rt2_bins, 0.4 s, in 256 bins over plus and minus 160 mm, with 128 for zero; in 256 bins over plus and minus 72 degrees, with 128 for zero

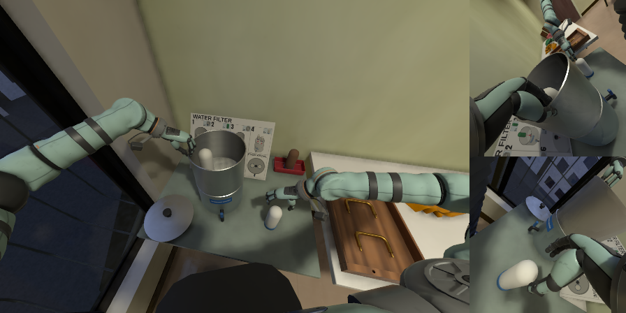R 338 -221 186, 0 0 -100, 50 87 0, 63, tips 13 1 104, 18 77 105, 4 77 105. L 511 85 328, 0 -14 -99, -1 99 -14, 0, tips 13 -35 104, 18 -44 105, 3 -43 105. Base. Camera 103 -14 728, 67 -11 -73, -16 -99 1

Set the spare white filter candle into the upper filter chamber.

0 127 129 89 128 128 128 56 128 128 128 128 128 128 128 128 128 128 128 128 128 128 128 255 128 128 128 128 128 128 128 128 128 128 128 128
